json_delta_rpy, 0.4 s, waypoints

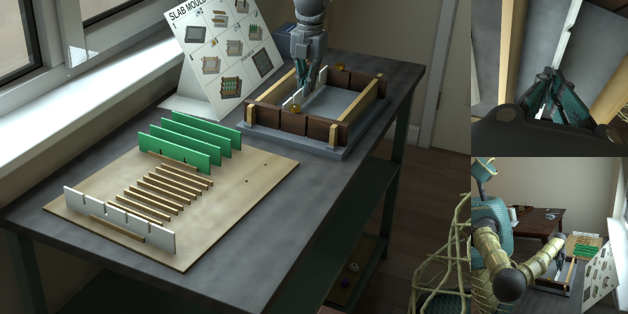R 543 -291 76, 0 1 -100, -90 43 1, 4. Camera 633 1177 754, 5 -85 -52, -100 -6 0

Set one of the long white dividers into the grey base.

{"arm": {"position": {"x": -0.5, "y": -0.5, "z": -10.3}, "grip": 0.00}}
